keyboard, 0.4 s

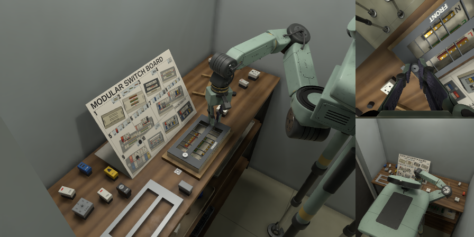R 157 699 738, 0 100 0, -96 0 -27, 17. Base. Camera 1566, 1 69 73, 100 -1 0

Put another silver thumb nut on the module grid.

> a1 s1 e46 x6
